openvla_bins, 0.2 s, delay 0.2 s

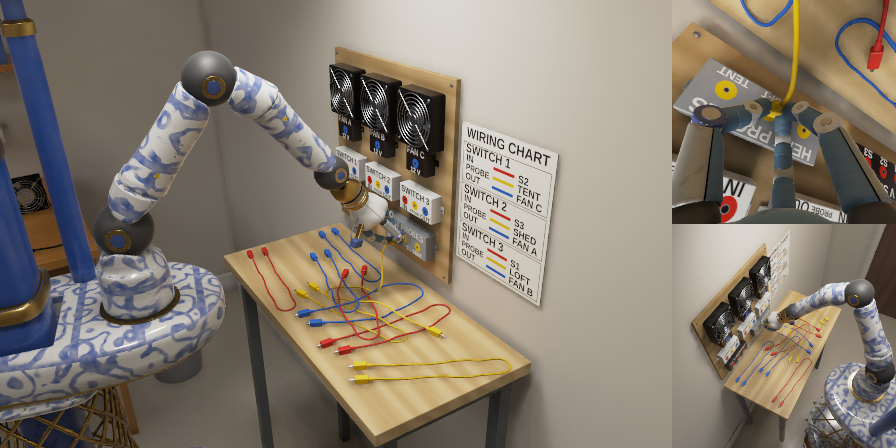R 133 31 1415, 57 55 61, -53 -32 78, 5, tips 0 -22 145, 5 0 146, -4 1 146. Base. Camera 771, -4 -90 -44

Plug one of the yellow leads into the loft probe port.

126 128 127 128 128 128 71 128 128 128 128 128 128 128 128 128 128 128 128
